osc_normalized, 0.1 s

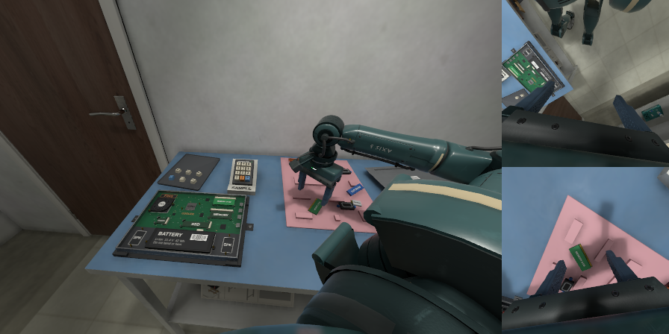R 282 -459 66, 0 -3 -100, 100 -3 0, 75. L 315 157 401, 0 0 -100, 0 100 0, 110. Base. Head -40 36. Camera 97 -56 452, 62 -52 -58, -64 -77 0

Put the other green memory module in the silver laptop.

[-0.029, -0.030, -0.039, 0.014, 0.004, 0.110, -0.37, 0.000, 0.000, 0.000, 0.000, 0.000, 0.000, -1.00, 0.000, 0.000, 0.000, 0.000, 0.000]
